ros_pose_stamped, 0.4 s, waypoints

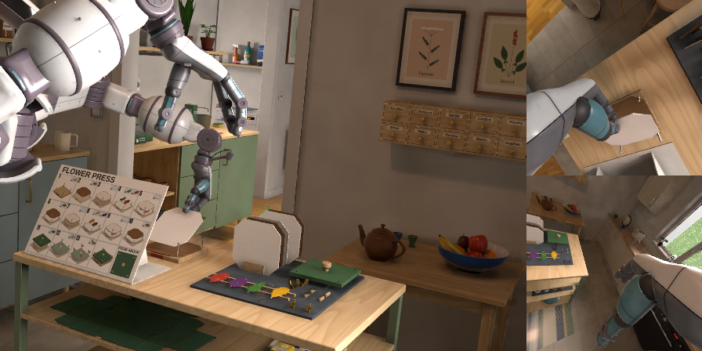R 393 -514 532, 1 -1 -100, 100 0 1, 119, tips 21 -14 152, 30 130 154, 6 130 155. L 605 392 132, -61 -51 -61, -34 -52 78, 0, tips 22 -51 152, 25 -68 154, 9 -56 79. Base. Camera 69 -1783 687, 34 92 -18, 94 -33 8
right_pose: {position: {x: 0.3928, y: -0.5138, z: 0.5324}, orientation: {x: 0.707, y: 0.707, z: 0.000, w: 0.007}}
right_gripper: {position: 0.1190}
right_thumb: {thumb_x: 0.0213, thumb_y: -0.0136, thumb_z: 0.1519}
right_index: {index_x: 0.0299, index_y: 0.1296, index_z: 0.1536}
right_middle: {middle_x: 0.0058, middle_y: 0.1303, middle_z: 0.1545}
left_pose: {position: {x: 0.6051, y: 0.3919, z: 0.1317}, orientation: {x: 0.844, y: -0.305, z: -0.221, w: 0.383}}
left_gripper: {position: 0.0000}
left_thumb: {thumb_x: 0.0216, thumb_y: -0.0507, thumb_z: 0.1524}
left_index: {index_x: 0.0246, index_y: -0.0682, index_z: 0.1543}
left_middle: {middle_x: 0.0089, middle_y: -0.0559, middle_z: 0.0789}
base: {forward: 0.0000, left: 0.0000, turn_left: 0.000}

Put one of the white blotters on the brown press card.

right_pose: {position: {x: 0.3922, y: -0.5145, z: 0.5319}, orientation: {x: 0.707, y: 0.707, z: 0.000, w: 0.000}}
right_thumb: {thumb_x: 0.0212, thumb_y: -0.0135, thumb_z: 0.1519}
right_index: {index_x: 0.0300, index_y: 0.1295, index_z: 0.1536}
right_middle: {middle_x: 0.0057, middle_y: 0.1302, middle_z: 0.1545}
left_pose: {position: {x: 0.6012, y: 0.3868, z: 0.1137}, orientation: {x: 0.844, y: -0.304, z: -0.221, w: 0.384}}
left_thumb: {thumb_x: 0.0224, thumb_y: -0.0574, thumb_z: 0.1499}
left_index: {index_x: 0.0254, index_y: -0.0614, index_z: 0.1519}
left_middle: {middle_x: 0.0089, middle_y: -0.0559, middle_z: 0.0787}
base: {forward: 0.0000, left: 0.0002, turn_left: 0.000}
